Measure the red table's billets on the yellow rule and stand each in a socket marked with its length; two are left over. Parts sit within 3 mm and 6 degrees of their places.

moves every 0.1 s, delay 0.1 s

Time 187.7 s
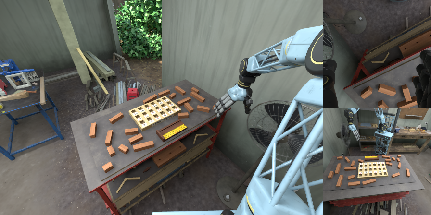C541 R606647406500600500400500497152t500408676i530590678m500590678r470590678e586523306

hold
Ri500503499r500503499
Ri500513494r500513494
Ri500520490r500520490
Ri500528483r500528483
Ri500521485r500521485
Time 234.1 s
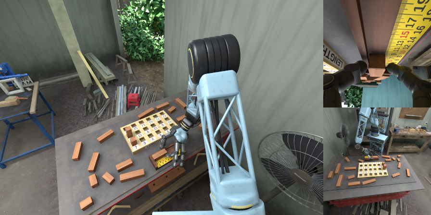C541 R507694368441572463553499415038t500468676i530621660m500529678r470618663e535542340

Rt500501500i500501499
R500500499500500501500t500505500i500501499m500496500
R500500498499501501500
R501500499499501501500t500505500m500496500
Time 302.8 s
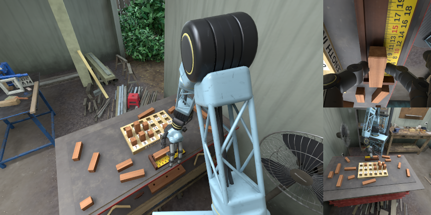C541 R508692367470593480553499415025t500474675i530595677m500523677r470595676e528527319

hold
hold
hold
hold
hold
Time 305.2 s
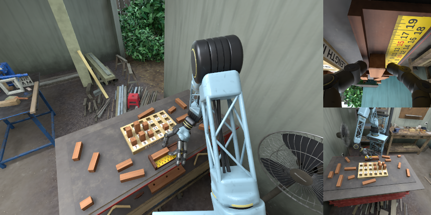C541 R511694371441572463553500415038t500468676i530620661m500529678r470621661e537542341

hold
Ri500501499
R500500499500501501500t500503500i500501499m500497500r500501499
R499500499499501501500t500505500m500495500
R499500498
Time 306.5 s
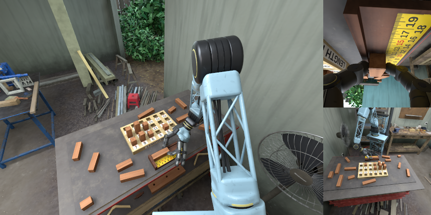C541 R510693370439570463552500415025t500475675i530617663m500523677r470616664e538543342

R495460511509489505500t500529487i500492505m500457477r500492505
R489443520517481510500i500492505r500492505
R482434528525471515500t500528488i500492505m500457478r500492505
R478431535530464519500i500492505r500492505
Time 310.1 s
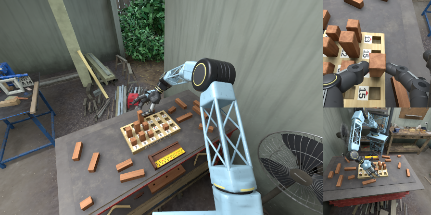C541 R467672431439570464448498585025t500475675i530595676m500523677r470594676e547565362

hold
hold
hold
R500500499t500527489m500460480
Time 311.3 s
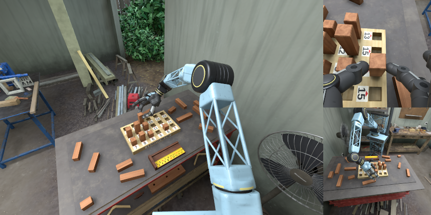C541 R467677431439570464448498585031t500472675i530595676m500526678r470594676e547568363

R501495501501500499500i500517491m500510500r500517491
R504495503502500498500t500494500i500516490m500506500r500516490
R515495509507498493500t500498500i500515489m500502500r500514490
R527497517512497487500t500499500i500512490r500513490
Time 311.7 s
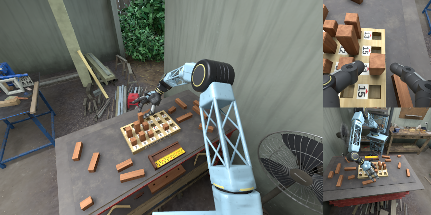C541 R468675432440572466448497585050t500463676i530613666m500536678r470613666e546566362

R536497524517496482500i500509493
R542497527520495478500r500505496
R545497529521494476500e474477480
R546498529520493475500e471481481
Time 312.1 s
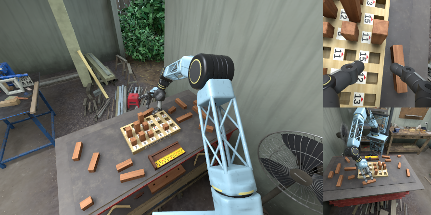C541 R484675442463591483441491580050t500463676i530624657m500536678r470624657e542559357

R546499530520493475500
R546499529520493474500r500501499
R546502529519493473500
R543507528518494474500
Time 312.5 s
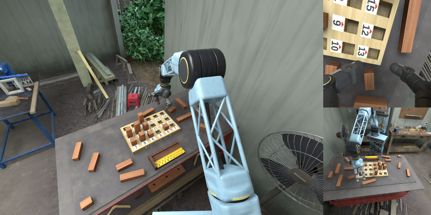C541 R503675455496600507430492571050t500463676i530624657m500536678r470623658e531553350

R535520523514495478500r500502498
R525528516510496484500
R514527509506498490500
R506519503
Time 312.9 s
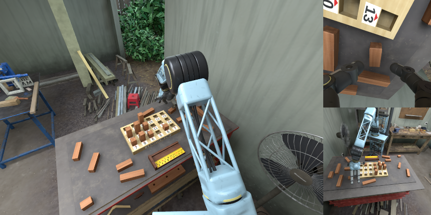C541 R517683464520595524425499566050t500463676i530624657m500536678r470623659e520555349

R501509500
hold
hold
hold
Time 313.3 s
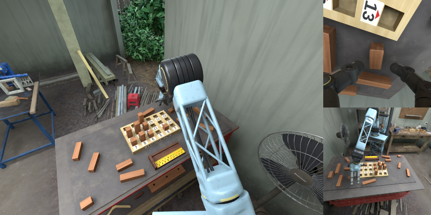C541 R517686464523594526425500566050t500463676i530624657m500536678r470623659e517558350

R501505499500501500500t500501500m500499500r500502498
R502511499500502500500t500505500m500495500
R501519499500502500500t500508500m500492500
R500523500t500511500m500490500
R500521500t500507500
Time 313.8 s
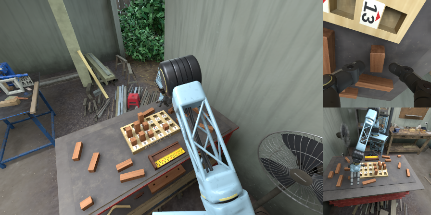C541 R518690464523594525426500567042t500466676i530624657m500532678r470622660e516560351

R501515500t500507498i500498502m500489497r500501499
R500507499t500501500i500500499m500499500r500503497
R500503499t500507498i500499501m500489497r500502498
Rt500518494i500497503m500472489r500499500
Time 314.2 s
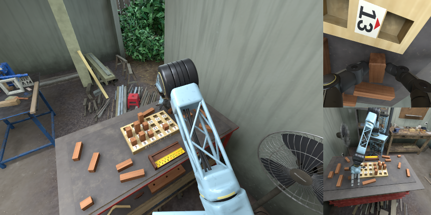C541 R518697464523594525426500567029t500473675i530624658m500525677r470621660e515563353

Rt500529488i500495504m500457478r500496504
Rt500529487i500492507m500457477r500493505
Rt500530487i500492506m500457477r500494505
R500499500t500529487i500492506r500492505
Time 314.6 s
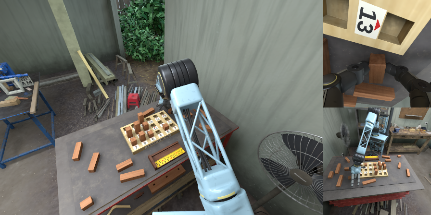C541 R518697464523594525426500567025t500475675i530618663m500523677r470615665e515563353

R500493500500501500500r500492505
R500484498500503501500i500498501r500493504
R498463488501511505500r500493504
R497445476502522510500r500493504
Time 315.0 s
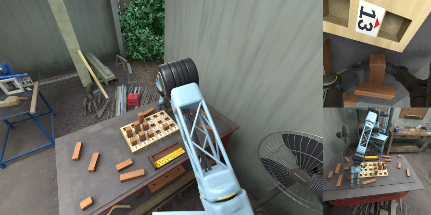C541 R518694463523594525427500569025t500475675i530608671m500523677r470606671e515562352

R495436460503536515500
R493444449502548518500i500504497r500495502
R492464445500553518500
R491483445498554518500
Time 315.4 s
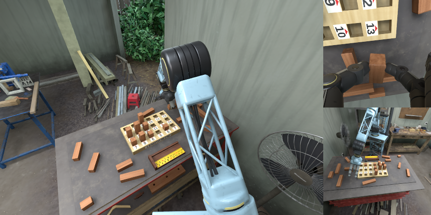C541 R516672449515597520467486593025t500475675i530603673m500523677r470599675e517544337

R492496445496554516500r500497501
R493499444495555515500e495482472
R492500444493555513500
R492500445491555512500
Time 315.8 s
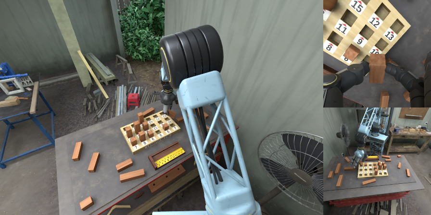C541 R512667426504600509544490589025t500475675i530602674m500523677r470595676e517533324

R492500446490554511500
R492500445488554509500
R492501445486554507500
R492501446485553506500
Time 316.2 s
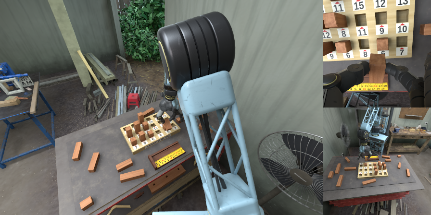C541 R508667404491600499594509532025t500475675i530602674m500523677r470595676e516527313

R493502447484551505500
R493504447482550503500e496493482
R492512449481549502500
R492528453481545501500
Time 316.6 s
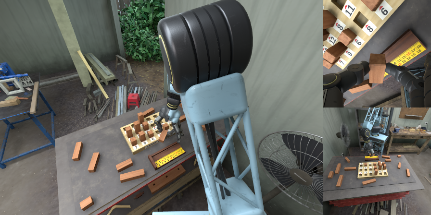C541 R505668382479597488590514458025t500475675i530602674m500523677r470595676e516523304

R495542460483538500500
R498551475489524500500
R499548489495510500500
R500534497498503500500
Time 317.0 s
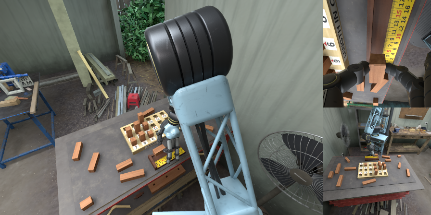C541 R503683365470594481555501417025t500475675i530602674m500523677r470595676e511526308

R501518500
R500506499
hold
R500500500
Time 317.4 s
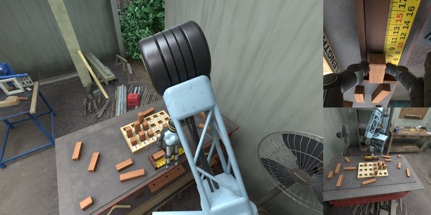C541 R503693365470593480553499415025t500475675i530602674m500523677r470595676e508532315

hold
hold
R496500500500499500500t500526489i500506497m500460480
R492501500t500512496i500503498m500481493
R493501500t500499500i500499500m500499500
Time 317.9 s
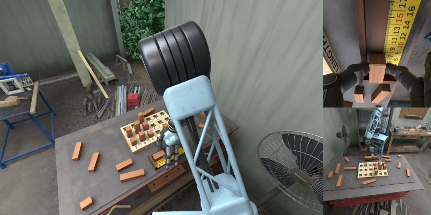C541 R502693365470593480554499416025t500475675i530603674m500523677r470595676e507532315

Ri500496503m500501500
Ri500499501
R500500500499500500500t500500499
R501500501498500503500t500498500i500503498m500501500r500505497
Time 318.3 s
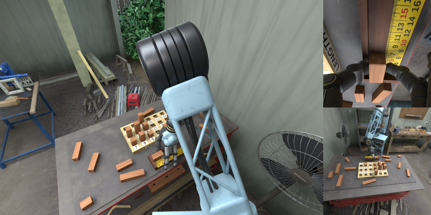C541 R500693365470593480554499416030t500473675i530602674m500526678r470595676e507532315

R502501501495500508500t500496500i500503498m500503500e505508517
R505502502491501516500t500496500m500504500r500505498e502520532
R505504502487501521500t500498500i500505497m500502500r500504499e498533546
R505504503488501521500t500499500i500508495m500501500r500513493e506533546
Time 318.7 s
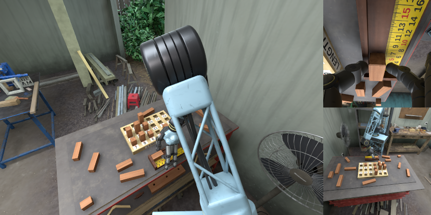C541 R501693365460588474554499416035t500470675i530602674m500528678r470599673e507536322

R504503502491501516500i500514490r500518489e515524537
R503500501495500510500t500499501i500510493m500501500r500516489
R501500500498500505500i500513490r500512491
hold
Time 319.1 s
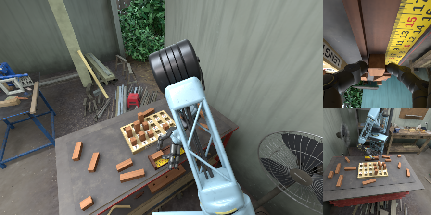C541 R502694365442573463553500415037t500469675i530612667m500529678r470618663e511546336

R500500499i500509492
Rr500504496
Ri500504496
Rt500502500m500498500
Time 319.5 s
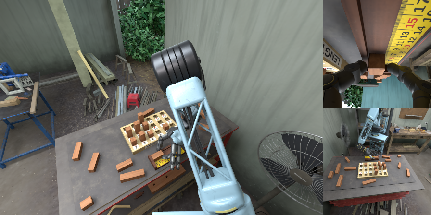C541 R502694365441572463553500415039t500468676i530621660m500530678r470623659e512546337

R500500499t500505500m500496500
R499500499499499501500t500505500m500496500
Rt500505500m500496500
R500500500t500505500m500496500
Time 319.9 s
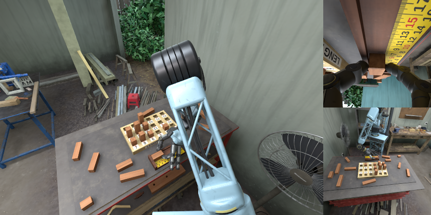C541 R502694365441571463553500415032t500471676i530621660m500527678r470620661e512546337

Rt500501500m500499500
Rt500512496i500502499m500482494r500502498
Rt500523490i500498502m500465484r500499501
R500498500t500530486i500494505m500457477r500495504
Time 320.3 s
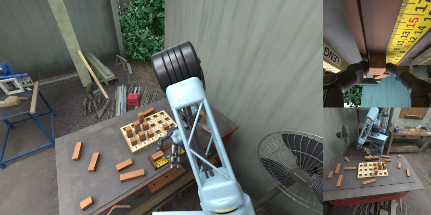C541 R502694365441571462554500416027t500474676i530622660m500524678r470619662e512547337

R501493500t500528487i500492506m500459478r500493505
R502483503502498501500t500528487i500491506m500457478r500493505
R505463509507492505500t500529487i500493505m500456477r500492505
R508446517514484509500i500492505r500492505
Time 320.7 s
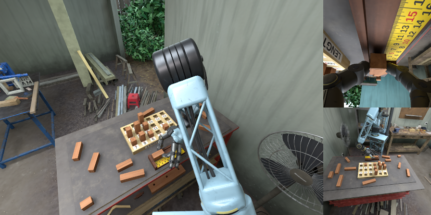C541 R502689366441571462555502417025t500476675i530612667m500524677r470612667e513544336

R512442525522474514500i500492505r500492505e525473478
R514451531528466518500i500493504r500492504e524483488
R514471533529464519500i500494503r500494503
R513487532528465518500i500495503r500495502
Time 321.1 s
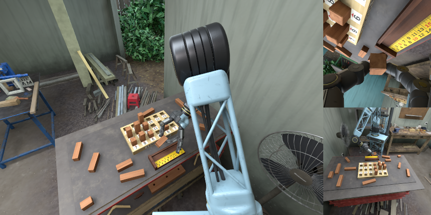C541 R507668377441571462578539451025t500476675i530603672m500524677r470602673e522534327

R513497531528467518500i500495502r500495502
R512499531528468518500
R513500531528468518500
R513500531527468517500i500497501r500498501
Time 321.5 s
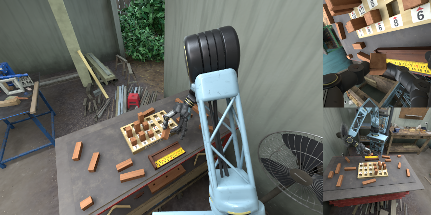C541 R512666389440571462573567510025t500476675i530598675m500524677r470596675e530536333

R513500530527468517500
R513500530528467518500e517513517
R513500531529467518500
R512500532529466518500
